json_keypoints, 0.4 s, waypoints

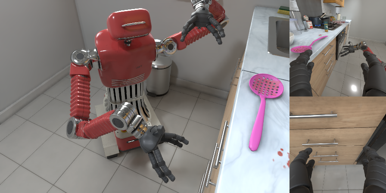R 782 4 734, 60 60 -53, 71 -71 0, 126, tips 18 -74 146, 18 74 147, -18 74 147, -18 -74 147. L 465 238 1009, 85 -43 -30, -45 -89 1, 126, tips 18 74 147, 18 -74 147, -18 -74 147, -18 74 147. Camera 1083 -211 1342, -71 24 -67, 32 95 0
{"right": {"points": [709.8, -67.9, 798.0, 729.9, 55.8, 734.4, 833.2, -47.5, 734.1], "thumb": [17.9, -73.9, 146.1], "index": [18.4, 73.7, 146.7], "middle": [-18.4, 73.7, 146.7], "ring": [-18.4, -73.7, 146.7]}, "left": {"points": [363.5, 289.3, 1045.7, 432.6, 172.3, 1010.3, 498.3, 302.8, 1008.5], "thumb": [18.4, 74.0, 146.6], "index": [18.4, -74.1, 146.5], "middle": [-18.4, -74.1, 146.5], "ring": [-18.4, 74.1, 146.5]}}

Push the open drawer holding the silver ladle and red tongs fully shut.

{"done": true}
